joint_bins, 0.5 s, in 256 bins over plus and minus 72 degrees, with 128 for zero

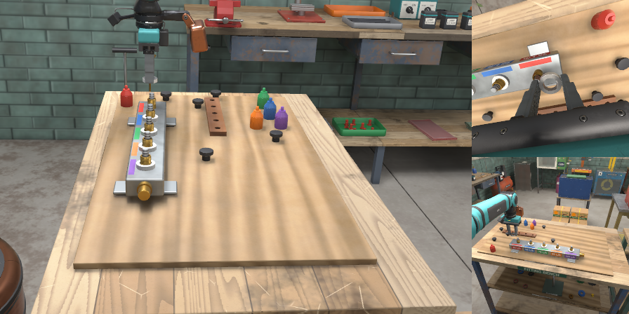R joints -9 0 98 0 82 5, 647 91 131, 0 1 -100, -7 100 1, 35. Camera 788 -1309 525, 5 92 -40, 100 -4 5

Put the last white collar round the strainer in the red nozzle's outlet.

131 128 130 128 125 125 63
